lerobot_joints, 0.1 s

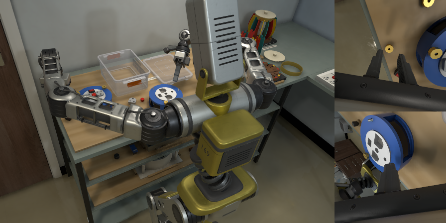R joints 95 30 -100 71 -39 90 -9, 440 -83 926, -52 48 -71, 52 -48 -70, 0. L joints 96 53 -98 59 95 -90 -18, 531 439 893, 0 0 -100, -41 -91 0, 30. Torso joints 330. Base. Camera -512 498 1705, 65 -38 -66, -44 -89 7
{"right_j1.pos": 94.5, "right_j2.pos": 30.0, "right_j3.pos": -99.8, "right_j4.pos": 71.3, "right_j5.pos": -39.5, "right_j6.pos": 90.5, "right_j7.pos": -8.6, "right_grip.pos": 0, "left_j1.pos": 96.3, "left_j2.pos": 53.2, "left_j3.pos": -97.8, "left_j4.pos": 59.4, "left_j5.pos": 94.7, "left_j6.pos": -89.8, "left_j7.pos": -18.1, "left_grip.pos": 27, "t1.pos": 330.4, "forward.pos": 0.0, "left.pos": 0.0, "turn_left.pos": 0.0}

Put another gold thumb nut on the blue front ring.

{"right_j1.pos": 94.5, "right_j2.pos": 30.0, "right_j3.pos": -99.8, "right_j4.pos": 71.2, "right_j5.pos": -39.4, "right_j6.pos": 90.5, "right_j7.pos": -8.7, "right_grip.pos": 0, "left_j1.pos": 94.5, "left_j2.pos": 53.5, "left_j3.pos": -97.7, "left_j4.pos": 59.5, "left_j5.pos": 94.2, "left_j6.pos": -87.8, "left_j7.pos": -17.8, "left_grip.pos": 27, "t1.pos": 330.5, "forward.pos": 0.0, "left.pos": 0.0, "turn_left.pos": 0.0}
